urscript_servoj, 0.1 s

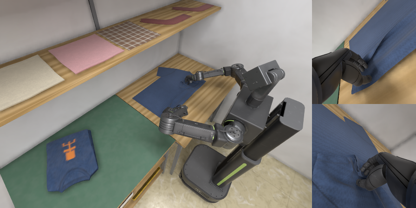R joints 68 65 -89 98 31 -58 82, 573 -379 797, 12 -6 -99, 89 -43 13, 20, tips 13 24 104, 18 57 105, 3 56 105, -11 57 102, -24 58 92. L joints 96 28 -126 116 28 -65 111, 501 69 797, 13 -1 -99, -99 7 -13, 19, tips 12 -23 105, 18 -56 106, 3 -55 106, -11 -56 102, -24 -57 92. Torso joints 649. Base. Camera 157 728 1766, 38 -54 -75, -80 -60 2
servoj([1.1885, 1.1280, -1.5505, 1.7164, 0.5387, -1.0132, 1.4245]) # right
rq_move(193) # right
set_thumb([0.013, 0.024, 0.104]) # right
set_index([0.018, 0.057, 0.105]) # right
set_middle([0.003, 0.056, 0.105]) # right
set_ring([-0.011, 0.057, 0.102]) # right
set_little([-0.024, 0.058, 0.092]) # right
servoj([1.6671, 0.4911, -2.2015, 2.0307, 0.4865, -1.1387, 1.9431]) # left
rq_move(194) # left
set_thumb([0.012, -0.023, 0.105]) # left
set_index([0.018, -0.056, 0.106]) # left
set_middle([0.003, -0.055, 0.106]) # left
set_ring([-0.011, -0.056, 0.102]) # left
set_little([-0.024, -0.057, 0.092]) # left
set_torso([0.649])
set_base([0.000, 0.000, 0.0000])

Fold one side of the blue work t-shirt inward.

servoj([1.1983, 1.1138, -1.5487, 1.6778, 0.5908, -1.0017, 1.3822]) # right
rq_move(150) # right
set_thumb([0.012, 0.013, 0.104]) # right
set_index([0.018, 0.060, 0.105]) # right
set_middle([0.003, 0.063, 0.105]) # right
set_ring([-0.011, 0.061, 0.102]) # right
set_little([-0.024, 0.062, 0.092]) # right
servoj([1.6741, 0.4873, -2.1950, 2.0033, 0.5332, -1.1036, 1.9147]) # left
rq_move(163) # left
set_thumb([0.013, -0.014, 0.105]) # left
set_index([0.018, -0.060, 0.106]) # left
set_middle([0.003, -0.060, 0.106]) # left
set_ring([-0.011, -0.061, 0.102]) # left
set_little([-0.024, -0.062, 0.092]) # left
set_base([0.000, 0.000, -0.0001])
